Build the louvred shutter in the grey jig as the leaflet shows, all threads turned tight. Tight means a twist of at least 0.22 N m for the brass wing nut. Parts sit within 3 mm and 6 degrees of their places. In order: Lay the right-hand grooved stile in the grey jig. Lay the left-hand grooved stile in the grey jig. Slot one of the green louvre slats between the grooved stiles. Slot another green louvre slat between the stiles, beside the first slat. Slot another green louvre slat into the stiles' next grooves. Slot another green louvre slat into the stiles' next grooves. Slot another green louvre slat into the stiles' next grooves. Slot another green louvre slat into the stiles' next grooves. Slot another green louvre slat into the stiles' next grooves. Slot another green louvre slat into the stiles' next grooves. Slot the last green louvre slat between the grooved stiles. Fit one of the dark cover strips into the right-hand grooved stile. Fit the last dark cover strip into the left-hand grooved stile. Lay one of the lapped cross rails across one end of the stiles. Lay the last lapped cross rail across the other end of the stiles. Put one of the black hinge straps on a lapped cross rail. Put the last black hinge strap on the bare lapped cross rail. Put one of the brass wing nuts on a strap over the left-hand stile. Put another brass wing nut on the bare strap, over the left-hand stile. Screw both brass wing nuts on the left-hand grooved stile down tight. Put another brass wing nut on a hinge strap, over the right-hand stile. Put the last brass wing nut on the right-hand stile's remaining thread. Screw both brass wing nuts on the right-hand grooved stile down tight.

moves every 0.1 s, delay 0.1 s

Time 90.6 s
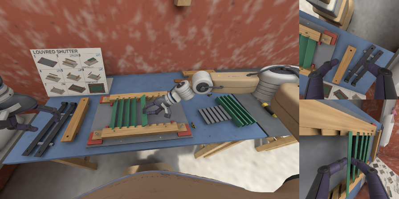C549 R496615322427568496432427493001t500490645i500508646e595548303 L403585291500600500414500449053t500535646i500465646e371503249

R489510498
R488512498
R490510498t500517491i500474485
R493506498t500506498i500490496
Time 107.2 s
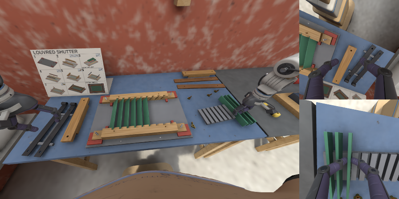C549 R627621325500600500402500479006t500489647i500511648e630530276 L403585291500600500414500449053t500535646i500465646e371503249

R499499499t500513493i500479489
Rt500520488i500467479
Rt500523486i500465477
Rt500524486i500465477
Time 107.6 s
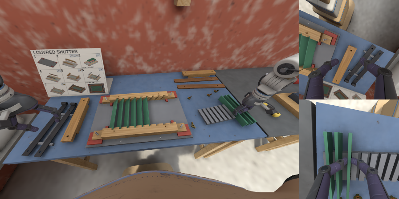C549 R627621325500600500402500479002t500491646i500510647e630530276 L403585291500600500414500449053t500535646i500465646e371503249

Rt500523487
hold
R499497499
hold
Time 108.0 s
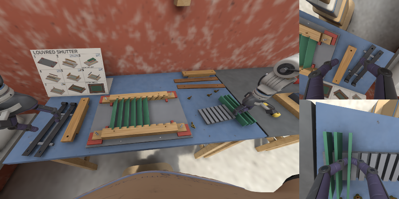C549 R627621325500600500402500479002t500492645i500510647e630530276 L403585291500600500414500449053t500535646i500465646e371503249

R499498499
hold
hold
R499484499
R499469499
